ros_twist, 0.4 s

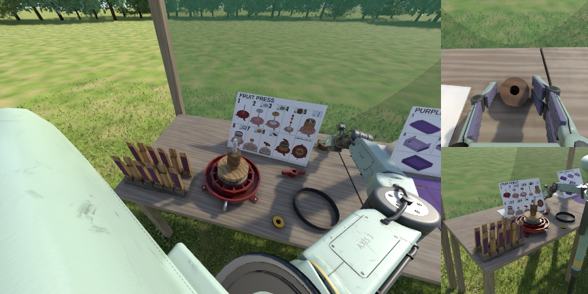R 1059 -29 792, 65 28 -71, 39 -92 0, 66. Base. Camera 220 51 1351, 56 45 -69, 62 -78 0

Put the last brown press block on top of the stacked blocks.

twist: {linear: {x: 0.000, y: 0.000, z: -0.002}, angular: {x: 0.00, y: 0.00, z: 0.00}}
gripper: {position: 0.066}
cmd_vel: {linear: {x: 0.000, y: 0.000}, angular: {z: 0.000}}
